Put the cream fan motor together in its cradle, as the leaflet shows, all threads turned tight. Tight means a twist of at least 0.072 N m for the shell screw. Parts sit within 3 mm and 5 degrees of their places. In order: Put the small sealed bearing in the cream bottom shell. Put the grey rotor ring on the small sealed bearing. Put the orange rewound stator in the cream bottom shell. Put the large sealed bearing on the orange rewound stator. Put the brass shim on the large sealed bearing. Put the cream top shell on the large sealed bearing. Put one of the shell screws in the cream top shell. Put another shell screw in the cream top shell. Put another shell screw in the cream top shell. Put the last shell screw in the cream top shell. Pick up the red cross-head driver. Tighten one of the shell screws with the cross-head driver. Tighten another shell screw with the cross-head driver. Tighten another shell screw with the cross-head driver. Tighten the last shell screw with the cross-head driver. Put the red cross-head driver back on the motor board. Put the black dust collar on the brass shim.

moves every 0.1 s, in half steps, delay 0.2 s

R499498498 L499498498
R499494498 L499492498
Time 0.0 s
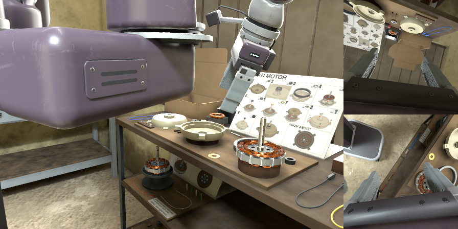C513 R526521383472590533515470594094e522405350 L440519478567550555434508574094e402421439

R501480497e500482500 L499480498e500482500
R501466497e503468501 L501466497e501468502
R501462497e504462502 L501462497e499464503
R499472498e503472501 L501472497e499474503
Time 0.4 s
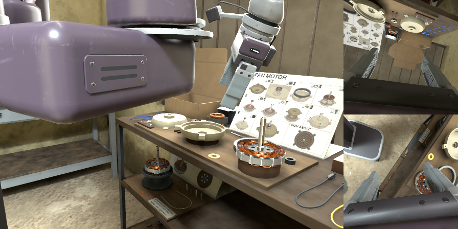C513 R526518383472590533515470594094e521403350 L440516478567550555434508574094e402420439

L499486498
hold
hold
hold
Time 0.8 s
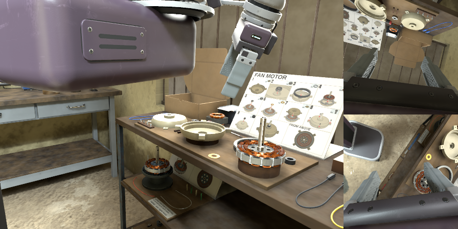C513 R526514383472590533515470594094e522397350 L440512478567550555434508574094e402414439

hold
L499498498
L494502506498494501500
L485510518496486505500
L475518529492478507500
L463524539488470507500
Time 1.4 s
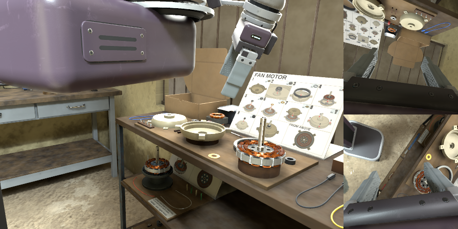C513 R526514383472590533515470594094e522397350 L440512478566550556432508573094e402414439

L453528545485462509500
Re501500502 L443532549482452509500e520502498
L436532548478442506500
L432532542476434503500
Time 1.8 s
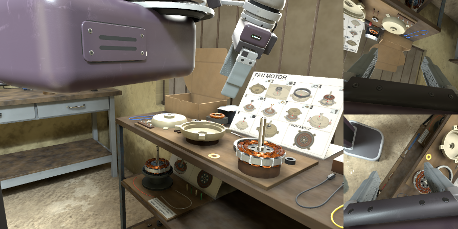C513 R526514383472590533515470594094e522397350 L431518488548560564416510553094e404415440

L433532532473426498500
L438532521471420492500
L451530508472416484500
L471530494471414475500
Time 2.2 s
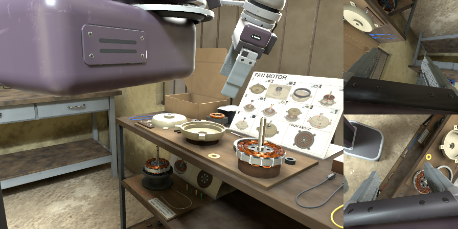C513 R526514383472590533515470594094e522397350 L417526497515572568402517504094e409416441

L494528483470412467500
L522526475471412459500
L552522473473416451500
L579516476476420445500
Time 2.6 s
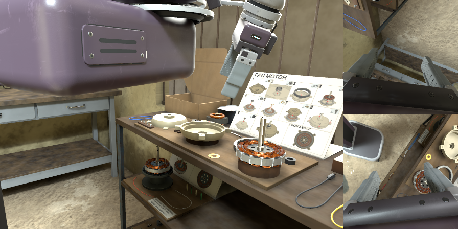C513 R526514383472590533515471594094e522397350 L412533496493585552425530441094e415417443

L600510479475424440500
Re501500502 L617498488478430436500e523524460
L623484495479438435500
L650470512482436424500
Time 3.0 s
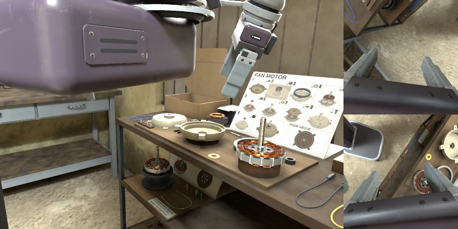C513 R526514383472590532515471594094e522397350 L430536491504594534485535407094e422419441

L652460523486442427500
L619458523490458438500
L590460520495472449500
L572460519497478457500
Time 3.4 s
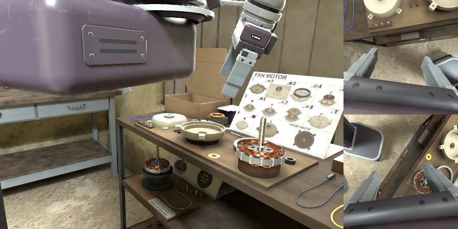C513 R526514383472590533515471594094e522397350 L454532493531590531532520408094e428421438

L556462520498482466500e508504502
L539472514499488475500
L522484510500494484500
L509494504
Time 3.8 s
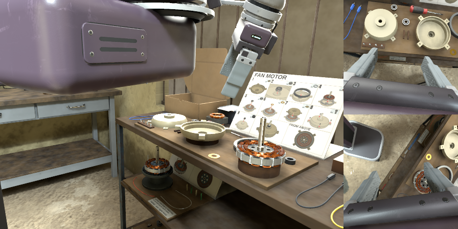C513 R526513383472590533515470594094e522397350 L472523498553577536554502416094e430423437

L500494500
hold
hold
hold
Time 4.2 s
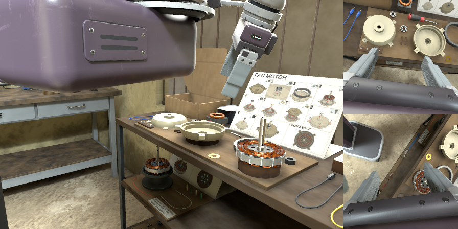C513 R526514383472590533515471594094e522397350 L474522499556575537555500417094e430423437

hold
hold
L498498497
hold
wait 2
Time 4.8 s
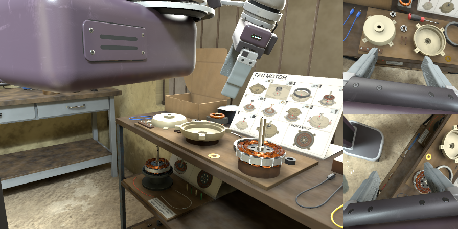C513 R526514383472590533515471594094e522397350 L474522499556575537555500417094e430423437

B501501499
B505505495
B512513489
L499500503500498500500 B521521482
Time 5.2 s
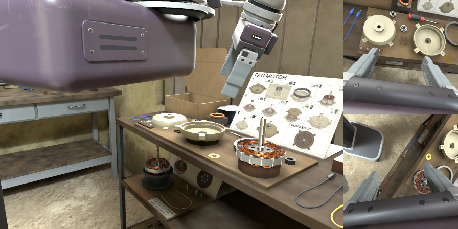C513 R526514383472590533515470594094e522397351 L474522499556575537555500416094e430423437

B529528475
B535534469
B540539464
B545543460
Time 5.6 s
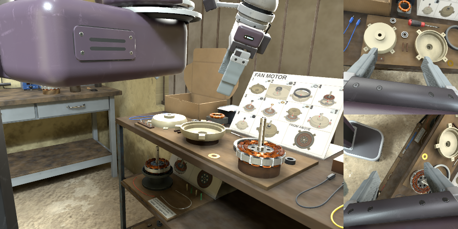C513 R526513389473590534519470593094e520397358 L480521508557574535552500414094e433423449

B548545458
B549546457
B548546457
B547544459
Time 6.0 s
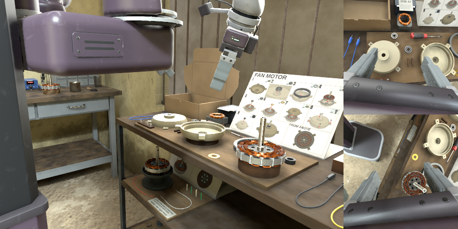C513 R526513406478590537530470591094e517397375 L494522529561575528541500409094e441423475

B544542462
B539537466
B533532470
B526526476
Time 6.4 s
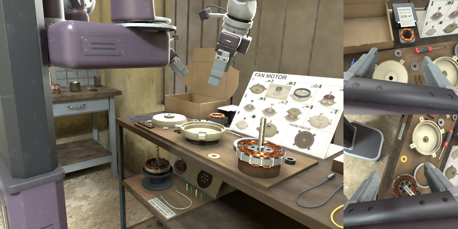C513 R530514426483590539542471586094e516397393 L514522552564575519529500404094e453423502

L498496492 B518519483
B510510491
hold
hold
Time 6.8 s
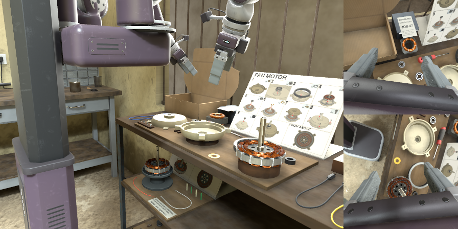C513 R532514434485590540547471583094e516397404 L525522561565575515522500403094e461423517

hold
hold
hold
hold
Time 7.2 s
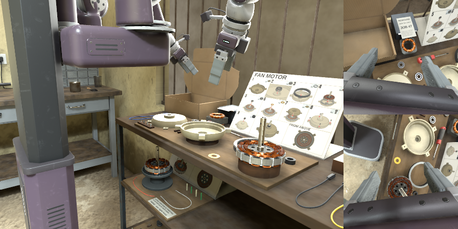C513 R532513433485590541548470583094e517397404 L525521560565575515522500403094e462423518

hold
hold
hold
hold
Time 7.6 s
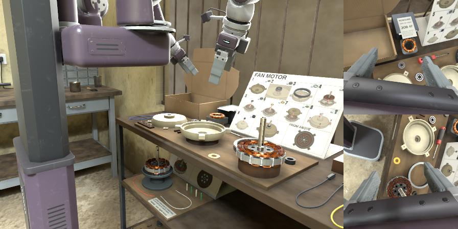C513 R532514434485590540548471583094e517397405 L525522561565575515522500403094e462423518

R519510505501514502460 L502524496500500500460
R543524509500528504460 L506552491500500500460
R567538513502544508460 L511578484500500500460
R585544516505556509482 L514592480500500500485
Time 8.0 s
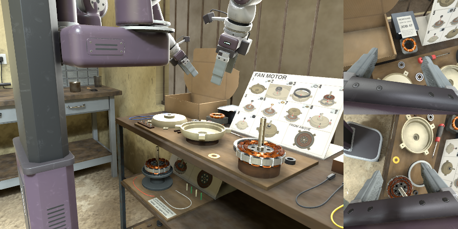C513 R535515435487590542554471579067e518398405 L525525560565575515522500403079e462424519

R598552518507564512500 L513602478
R605556518511570514500 L513604478502500499500
R607556519514572515500 L511598479
R607556519517572516500 L509588480
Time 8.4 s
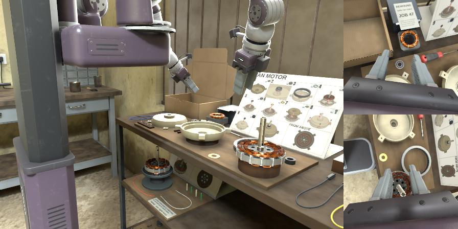C513 R551524438496588547579474555036e530408406 L528543557565575514522499402049e467440520

R607556519518570517500 L508566486
R606554517520566518500 L503546489
R594546516521558515500 L500522496
R578538513520550514500 L498506497
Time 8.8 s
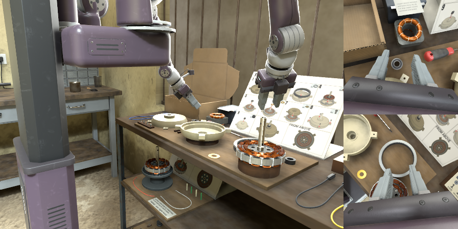C513 R573537443510583554599484506036e543424407 L531562553565575514522500402049e470458519

R560528510515538510500
R541518506511526507500
R520506502507514503500
hold
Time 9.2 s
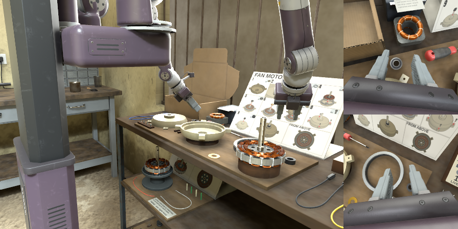C513 R591547446521578559595498470036e551438407 L531565552565575515522500402049e470461519

R500498500
hold
L498504501
L500526504
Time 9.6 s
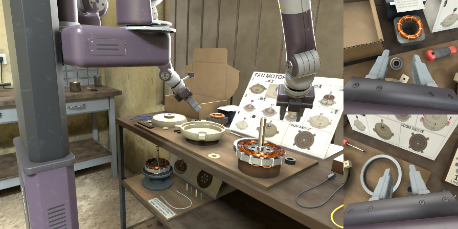C513 R593548447523576560593500464036e552440407 L531565552565575515522500402049e470461519

L501546506
L501548506499500498500
L500538504
L499528503
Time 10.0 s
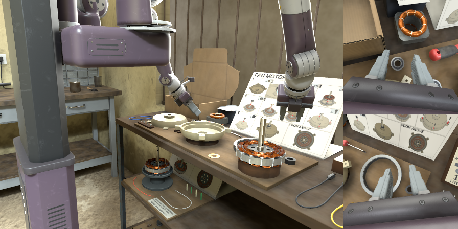C513 R594548447523576560593500464036e552440407 L532572553565575514522500402049e470466520

L498522501502500499500
L497512499
R497498499
hold
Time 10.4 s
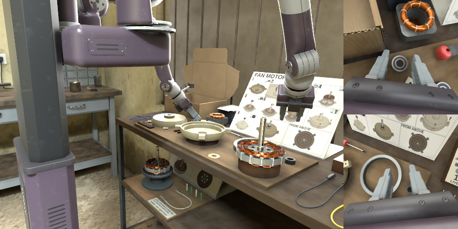C513 R593548447523576560593500464036e552440407 L532578554565574514522500402049e471474521

hold
hold
hold
L498496501
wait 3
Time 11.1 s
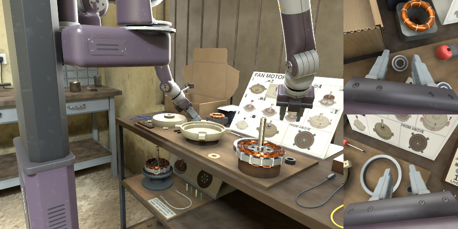C513 R593548447523576560593500464036e552440407 L532578554566574514522500402049e471474520

L497498499500500500460
L497498499500500500460
L500498500500500500460
L499498498500500500490
L497498499500500500490
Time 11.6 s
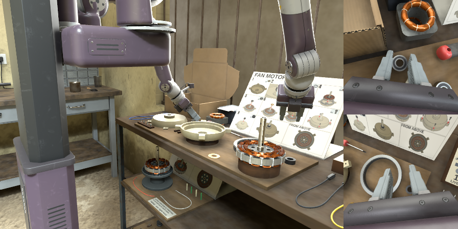C513 R593548447523576560593500464036e552440407 L532578554565574514522500402034e471474520

L497498499500500500490
hold
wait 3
L498474492500502500500
L498452480500506500500
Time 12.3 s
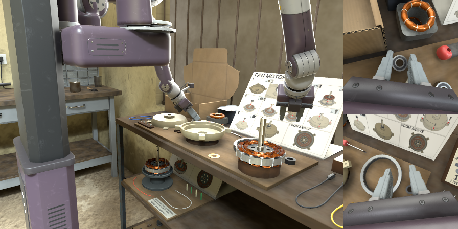C513 R593548447523576560593500464036e552440407 L532578554565574514522500402034e471474520

L498448447500518504500
L499456414500530507500
L498458393499538505500
L498456382498540504500
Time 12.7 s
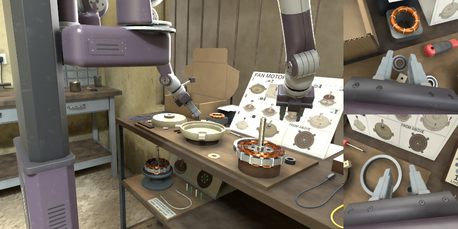C513 R593548447523576560593500464036e552440407 L532569547565576510513501401033e471466519

L496462378498542504500
L496468374497544502500
L497478371496544500500
L496486369496544498500
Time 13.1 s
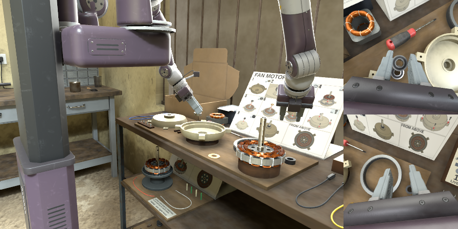C513 R593548447523576560593500464036e552440407 L532561522562578491485501401033e473453511

L496492374496542493500
L494498386496536493500
L494512413495528496500
L495524442495520496500
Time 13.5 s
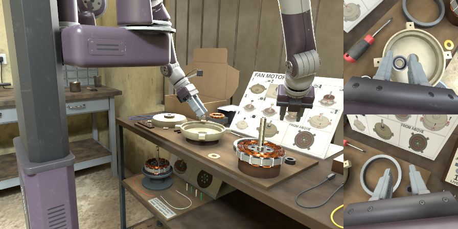C513 R593548447523576560593500464036e552440407 L532559496559576472457500410034e476449502

L497536472498510497500
L497538490
L497524499
hold
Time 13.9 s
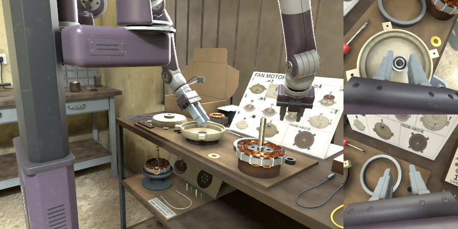C513 R594548447523576560593500464036e552440407 L532565486556574464446500416034e478455498

hold
hold
L499504503
L503512505
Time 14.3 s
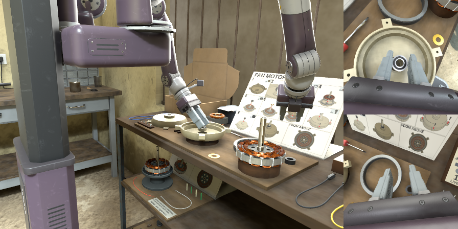C513 R593548447523576560593500464036e552440407 L532567486557574464446500416033e479458498

L502514503
L499510503
L498506501
L497506499
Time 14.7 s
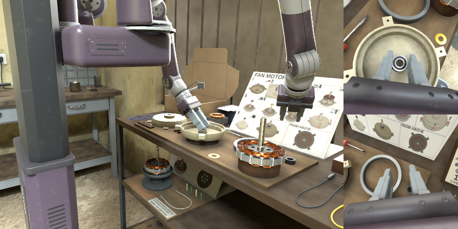C513 R594548447523576560593500464036e552440407 L532570486556574464446500416034e479460498

L497508499
L498508501
L497506499
hold
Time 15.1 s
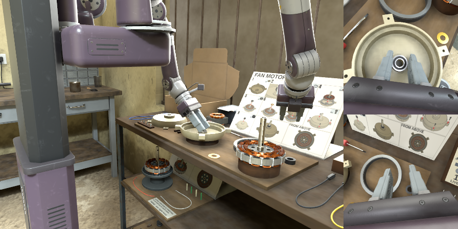C513 R593548447523576560593500464036e552440407 L532571487557574464446500416034e479462498

hold
hold
L497498499500500500515
hold
hold
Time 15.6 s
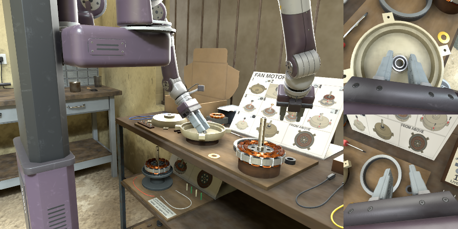C513 R593548447523576560593500464036e552440407 L532572487557574464446500416033e479463498

hold
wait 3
R490502511495484496500 L498470501
R481508523492466491500 L494444506500500500505
R470514535490450487500 L486444532498496501500
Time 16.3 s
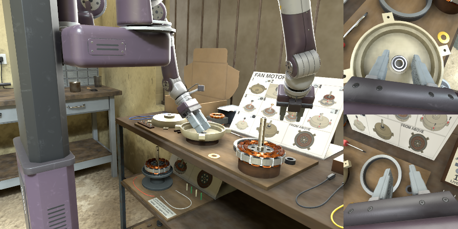C513 R593548447523576560593500464036e552440407 L532572486556574464446500416048e479463498

R463520543486436485500 L476458561498492501500
R460524550481424481500 L467468592501490502500
R457526549480416479500 L460476611501486502500
R458526547478412479500 L457480618499484503500
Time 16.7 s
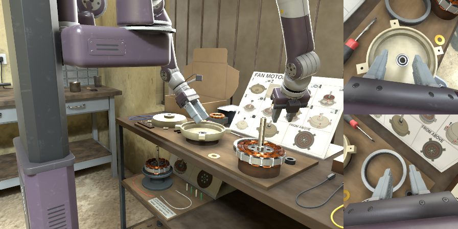C513 R588551454508580560600490499036e553443412 L530562493557575466449500414053e476453502

R458526547477410477500 L455482619499484503500
R460526545476410475500 L455482619501486502500
R463526543473408472500 L455480619501486502500
R467526541472410470500 L457482610501484502500
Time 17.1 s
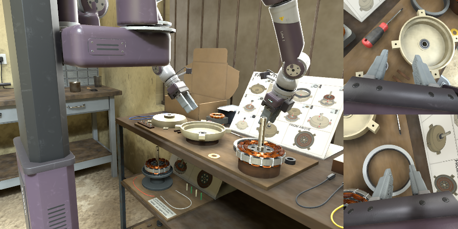C513 R580557464487588545577480561036e553447424 L521557517559575472458499409053e469449516

R468524540472412470500 L460482604501486502500
R474520534475422471500 L469486580501490502500
R481518530479432473500 L479490557503492501500
R487512522485450479500 L489494528
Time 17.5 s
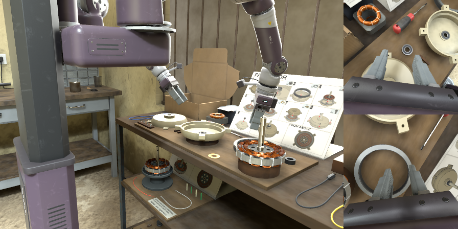C513 R573563473486598517517486597036e547451440 L512554541561576478467499405053e461447527

R490508515491468485500 L495496508501498502500
R495502508495484491500
hold
hold
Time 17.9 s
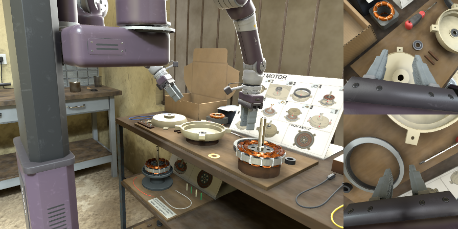C513 R570566479499600502477498597036e540453449 L509553549562576481471499404053e458447531

R500498496
hold
hold
R498498497 L500498496
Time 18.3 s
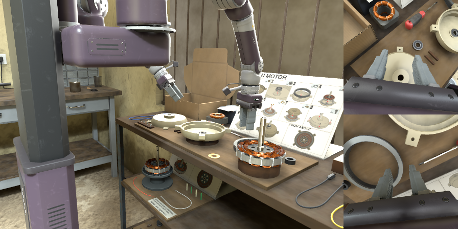C513 R570567479500600500474500597036e539453450 L509553549561577481471499404053e458447531

R499496494
L500498496
hold
hold
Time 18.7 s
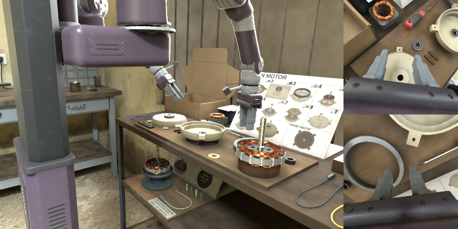C513 R570566479500600501475499597036e539453450 L510553548561577481471499404053e458447530

hold
R500524500
R501548502
R501548502
R500536500
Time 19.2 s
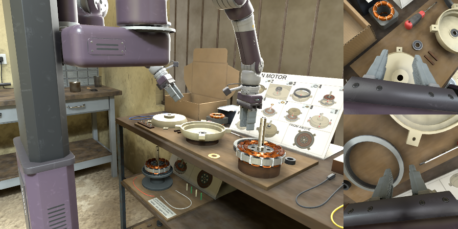C513 R570567479500600501475499597036e540455450 L510553548562577481471499404053e458447530

R499526498
R498522497
R498522497
R499522498
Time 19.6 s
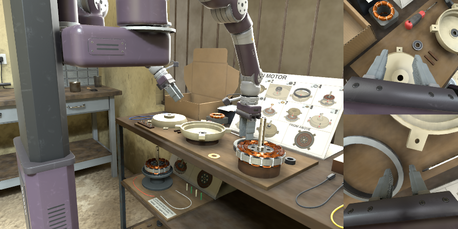C513 R570577480500600500475500597036e540464450 L510553548561577481471499404053e458447530

hold
R499502498499500498500
hold
hold
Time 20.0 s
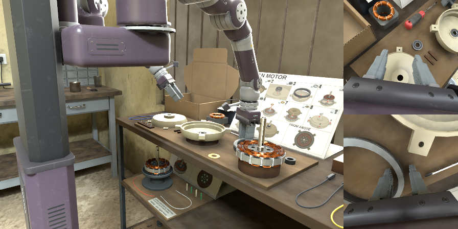C513 R570581480500600500475500597036e540468450 L510553548562577481471499404053e458447530

hold
hold
R501498497500500500464
hold
hold
